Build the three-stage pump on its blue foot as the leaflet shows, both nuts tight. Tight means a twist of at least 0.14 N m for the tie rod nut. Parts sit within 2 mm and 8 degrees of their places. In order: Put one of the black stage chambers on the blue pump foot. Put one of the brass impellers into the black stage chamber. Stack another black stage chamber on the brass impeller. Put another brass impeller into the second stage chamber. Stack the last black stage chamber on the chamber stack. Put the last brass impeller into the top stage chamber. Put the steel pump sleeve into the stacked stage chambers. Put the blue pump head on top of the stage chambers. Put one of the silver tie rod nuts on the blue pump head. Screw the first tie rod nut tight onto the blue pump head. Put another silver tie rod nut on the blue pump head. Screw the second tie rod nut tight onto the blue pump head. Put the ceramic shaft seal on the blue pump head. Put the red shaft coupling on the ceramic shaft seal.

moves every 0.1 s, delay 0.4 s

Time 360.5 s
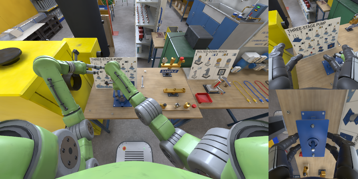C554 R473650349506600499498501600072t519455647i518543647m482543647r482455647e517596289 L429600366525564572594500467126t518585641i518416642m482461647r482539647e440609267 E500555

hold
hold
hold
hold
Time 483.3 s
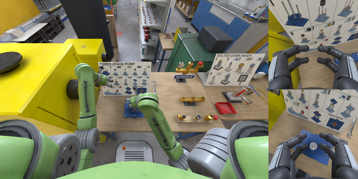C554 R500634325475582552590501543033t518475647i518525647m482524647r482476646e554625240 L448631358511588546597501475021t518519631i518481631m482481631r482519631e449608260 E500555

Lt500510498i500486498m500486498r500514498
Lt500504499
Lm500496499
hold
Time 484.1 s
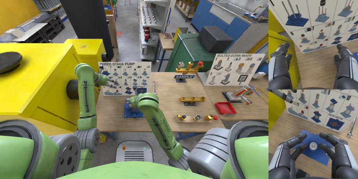C554 R500634325475582552590501543033t518475647i518525647m482524647r482476646e554625240 L448631358511588546597501475126t518574646i518426647m482426647r482574647e449608260 E500555

R533490549499498499500 L512484494495516501500t500494500i500511500m500511500r500489500
R541495564e487494546 L526486486495518502500t500495500i500511500m500511500r500489500
R552496560499498500500e496494544 L538492480496517502500t500495500i500510500m500511500r500489500e506505503
R564496539500498500500e507494530 L545496476496514502500t500494500i500510500m500511500r500489500
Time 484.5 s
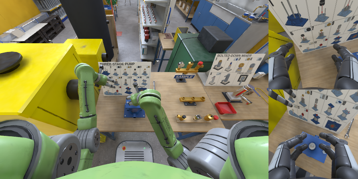C554 R502628327475582552590500544033t518475647i518525647m482524647r482476646e552622243 L448630358512588545596501473109t518562647i518436647m482436647r482564647e449608261 E500555

R571496520500498499500e514495518 L547498473496512502500t500493500i500511500m500511500r500489500
R571495511500498499500 L548498471497512501500t500492500i500511500m500511500r500489500
R568496506500498499500 L547500472497512501500t500492500i500511500m500512500r500488500
R563497502500498498500 L546501474498512501500t500492500i500512500m500511500r500488500
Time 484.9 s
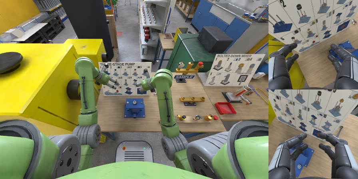C554 R516626348474583550589500546033t518475647i518525647m482524647r482476646e548619259 L456625353519591537588501453092t518556647i518447647m482448647r482553647e450608264 E500555

R558497498499498498500 L546500475498512500500t500492500i500505500m500505500r500495500
R554497495 L546500474498512499500t500490500i500506500m500505500r500495500
R550497493499499499500e518494508 L545500473499513498500i500501500m500501500r500499500
R547496491499498499500 L546500473500513497500t500494499i500513497m500513497r500487497
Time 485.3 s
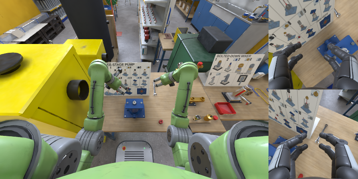C554 R548625358472583547587501550033t518475647i518525647m482524647r482476646e554616267 L477625342522593529577501436069t518546647i518461647m482462647r482539647e453609260 E500555

R544496492499498499500 L546500473500513496500t500498500i500502500m500501500r500498500
R542496495499498498500 L545499473500513496500t500497499i500504499m500503499r500497499
R543497499499498498500 L545500473501513495500t500497500i500496501m500495501r500505501
R543497503499498499500 L545501474502513494500
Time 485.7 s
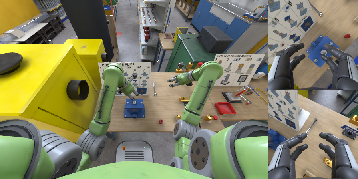C554 R572623356471584545585501552033t518475647i518525647m482524647r482476646e562612270 L497625331527594523564501423051t518535647i518468647m482469647r482532647e456609257 E500555

R542497505499498499500 L544500474502513493500
R541496506 L545500474502513492500
R535496506500499498500 L544501474502513492500
R526497505500499498500 L544504473502513492500
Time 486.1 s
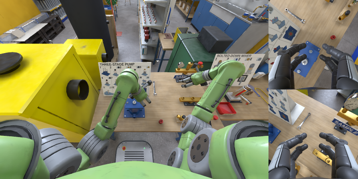C554 R592622355471585543583500556033t518475647i518525647m482524647r482476646e571607274 L518625320535592518548499412042t518531646i518473646m482473646r482527646e459610256 E500555

R516498503 L540513475502512492500
R506498501 L534525479503511493500
L524537485502508495500
L513546491501504497500
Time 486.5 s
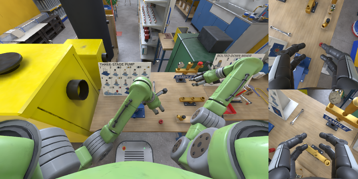C554 R609621358470586541581501558033t518475647i518525647m482524647r482476646e581600280 L537625309547587513530498405043t518530646i518470647m482470647r482530647e462613255 E500555

R498499499500500500500 L504549496500502498500
L500548498
L499541499
L499531499
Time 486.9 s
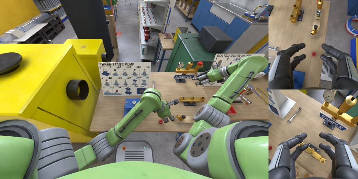C554 R614621359470586541581500559033t518475647i518525647m482524647r482476646e584598282 L552633301555583509516500401043t518530646i518470647m482470647r482530647e464620254 E500555

L498519499
L498508499
hold
Re502505502 Le505524503
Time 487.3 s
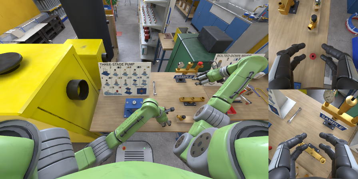C554 R614621359470586541581500559033t518475647i518525647m482524647r482476646e584599282 L555655300557582507513499401043t518530646i518470647m482470647r482530647e460626251 E500555

hold
Le505523503
Le505523503
Le505523503
